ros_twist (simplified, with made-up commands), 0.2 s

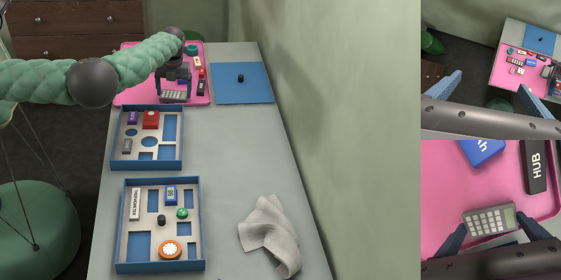R 735 -86 33, 0 0 -100, 96 -26 0, 97. L 584 386 478, 43 0 -90, 0 -100 0, 110. Base. Camera 659 -1447 966, 12 75 -65, 99 -14 2

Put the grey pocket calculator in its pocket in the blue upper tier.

right_twist: {linear: {x: 0.000, y: -0.001, z: 0.088}, angular: {x: 0.00, y: 0.00, z: 0.00}}
right_gripper: {position: 0.087}
left_twist: {linear: {x: 0.000, y: 0.000, z: 0.000}, angular: {x: 0.00, y: 0.00, z: 0.00}}
left_gripper: {position: 0.110}
cmd_vel: {linear: {x: 0.000, y: 0.000}, angular: {z: 0.00}}
